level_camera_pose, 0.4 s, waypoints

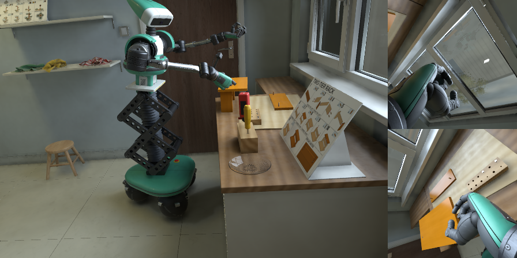R 166 330 1599, 28 17 95, 73 60 -32, 7, tips 17 31 106, 18 63 108, 7 43 74, -10 40 66, -21 39 59. L 333 65 2124, 58 -79 -19, -75 -61 26, 7, tips 17 -31 106, 18 -63 108, 7 -43 74, -10 -40 66, -21 -39 59. Base. Camera 1291, -3 36 93, 100 9 0
R542583650528517595573560468007t500500500i500500500m500500500r500500500l500500500 L583516781558421481425439526007t500500500i500500500m500500500r500500500l500500500 B500500500

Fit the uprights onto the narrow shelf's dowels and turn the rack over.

R538586651517542589592527470008i501500500r500500499l499500500 L579523769542431440416445504007 B500500499
